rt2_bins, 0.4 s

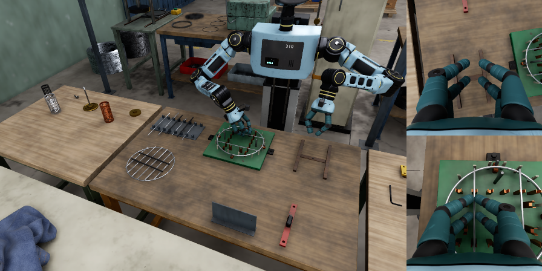R 431 -81 49, 3 57 -82, 100 -3 1, 0, tips 19 -8 131, 19 8 131, -19 9 131, -19 -9 131. L 491 214 165, 51 -12 -85, -22 -98 0, 14, tips 19 15 131, 19 -15 131, -19 -15 131, -19 15 131. Base. Camera 1482 167 871, -72 -32 -61, -37 93 -6

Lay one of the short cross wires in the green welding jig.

0 128 128 128 128 128 128 220 128 125 128 128 131 128 128 131 128 128 125 128 128 128 128 128 128 128 223 128 128 128 128 128 128 128 128 128 128 128 128 128 128 128
